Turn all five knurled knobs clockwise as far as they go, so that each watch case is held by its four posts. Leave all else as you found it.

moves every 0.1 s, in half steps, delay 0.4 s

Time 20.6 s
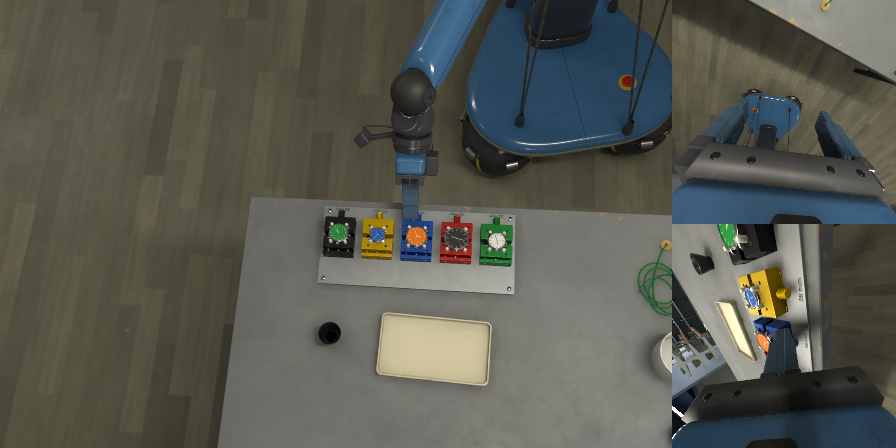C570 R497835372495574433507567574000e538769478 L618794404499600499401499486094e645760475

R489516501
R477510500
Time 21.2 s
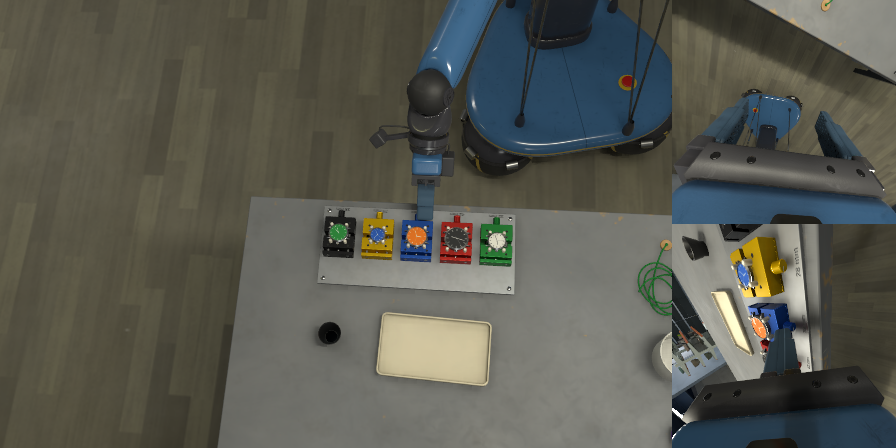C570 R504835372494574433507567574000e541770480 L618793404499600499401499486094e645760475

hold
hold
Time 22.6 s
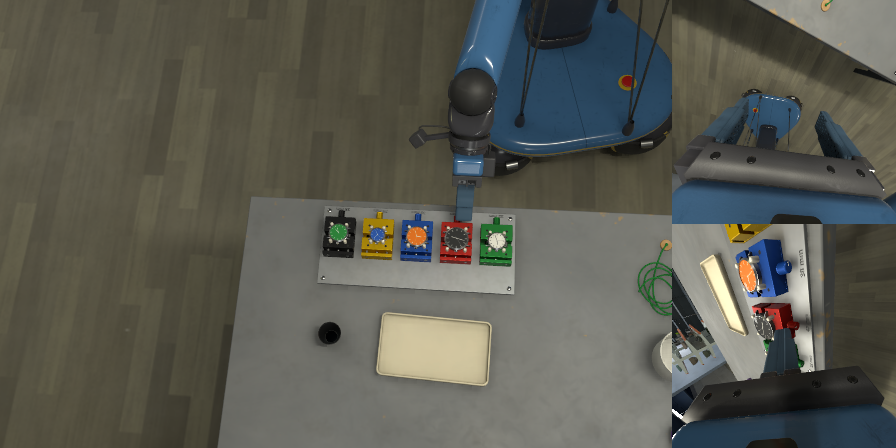C570 R522834370494574433507567574000e548772484 L618794404499600499401499486094e645760475

R472496503
R498488499
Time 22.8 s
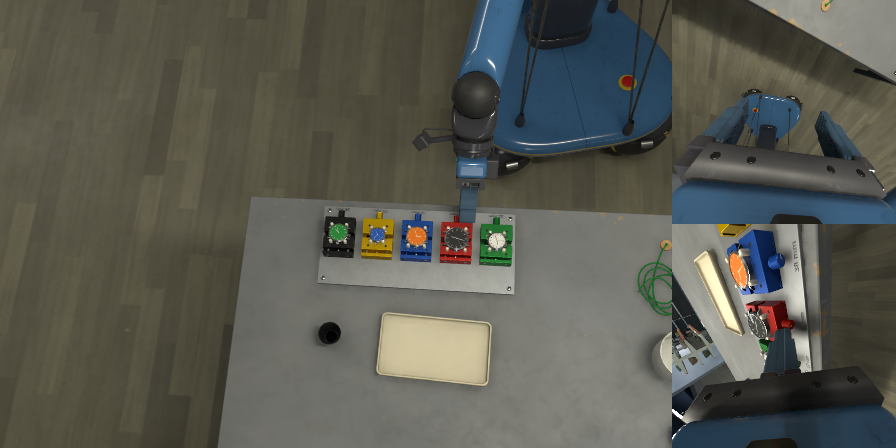C570 R523836370494574433507567574000e548772483 L618794404499600499401499486094e645760475

R528486497
R546494498
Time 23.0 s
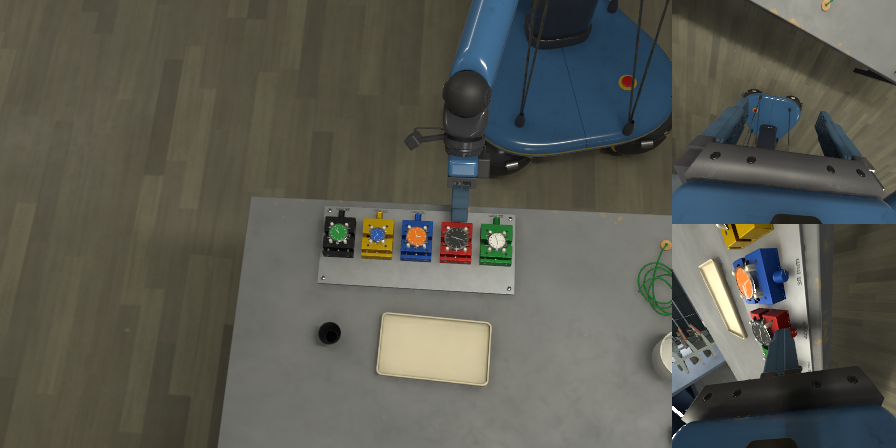C570 R518835370494574433507567574000e547772483 L618793404499600499401499486094e645760475

R542506499
R521516498
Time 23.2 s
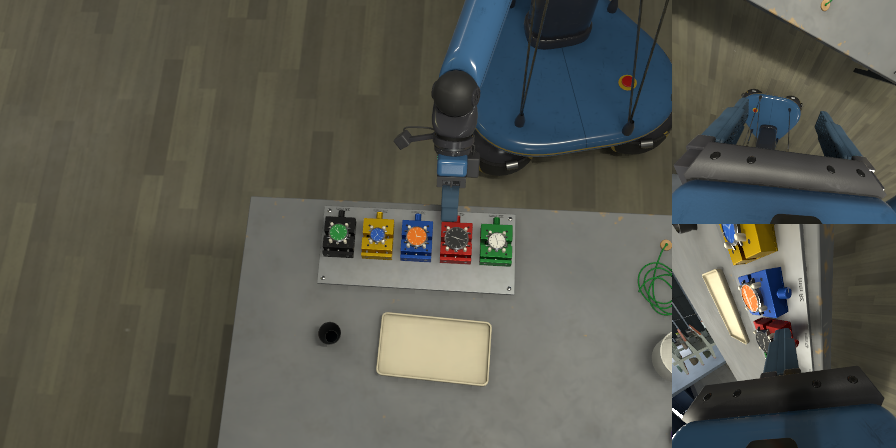C570 R515835371495575434507566574000e546772483 L618794404499600499401499486094e645760475

R492516500
R471510500
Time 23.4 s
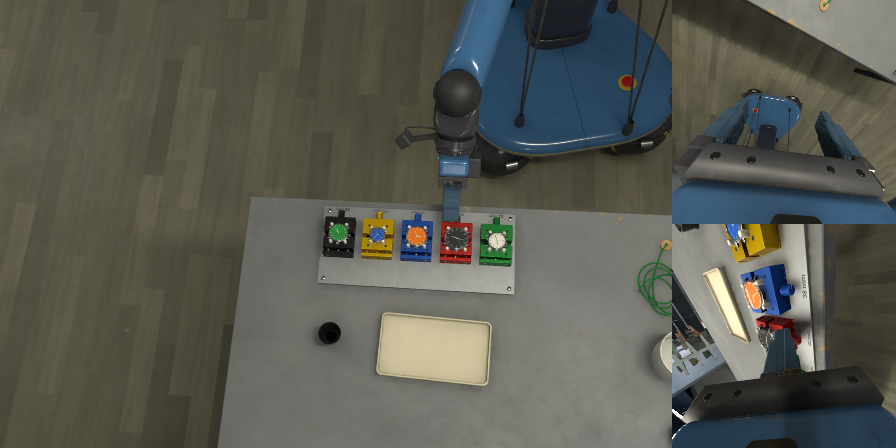C570 R517833370494575434507566574000e546772483 L617794403499600499401499486094e645760475

R458506503
R458508501
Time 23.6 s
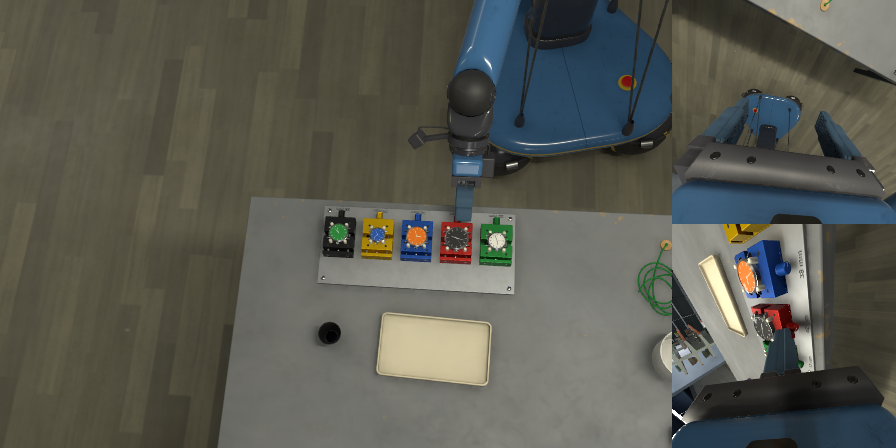C570 R522834370494575434507567574000e548772484 L618794404499600499401499486094e645760475

R475510501
R487510501
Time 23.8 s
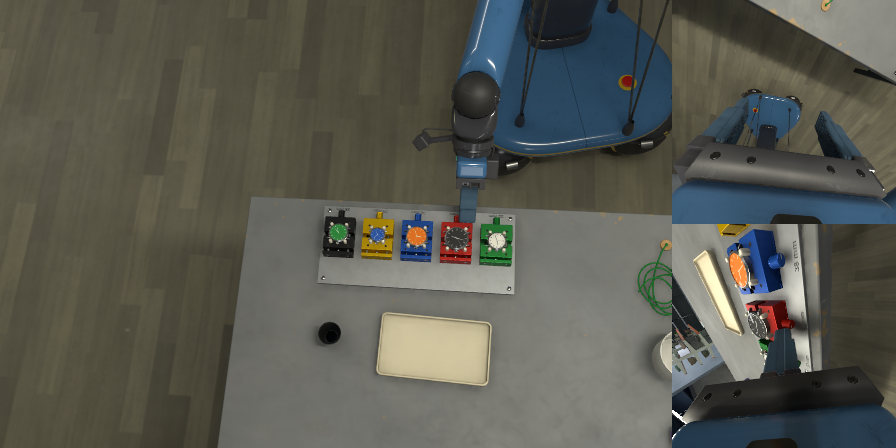C570 R523836370495575434507567574000e548772483 L618794404499600499401499486094e645760475

R492510500
hold
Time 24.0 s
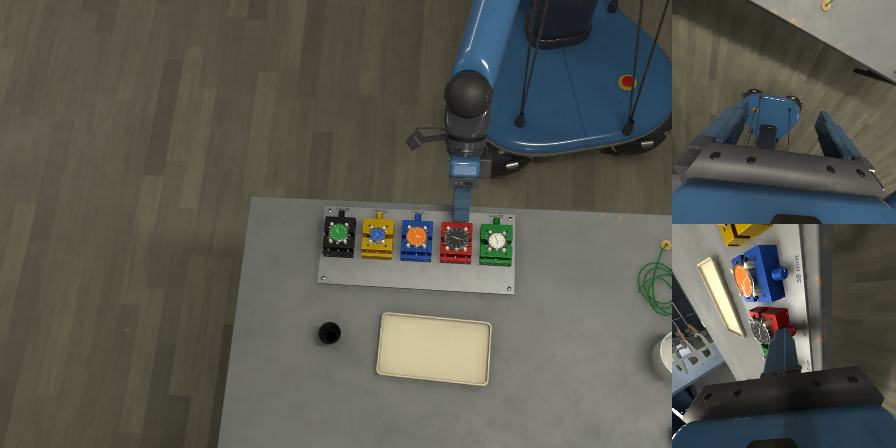C570 R519835370494574433506567574000e547772482 L619793404499600499401499486094e645760475

R492506500
R491496502
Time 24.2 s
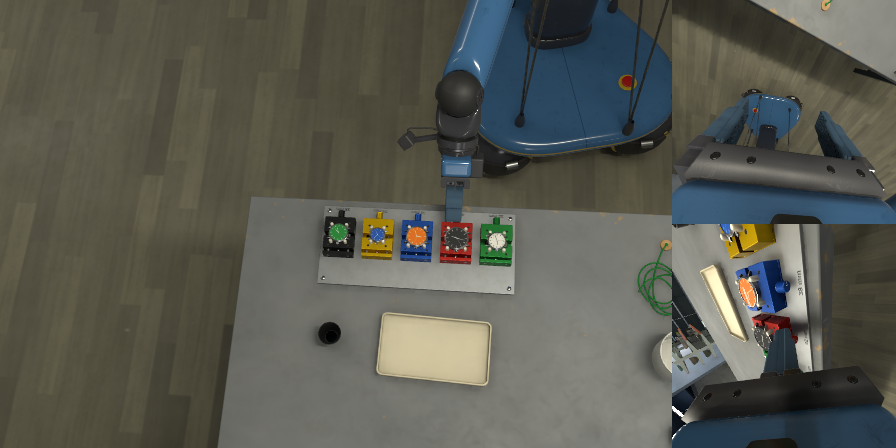C570 R517835371495574433507567574000e546771482 L618794404499600499401499486094e645760475

R499486502
R542484499
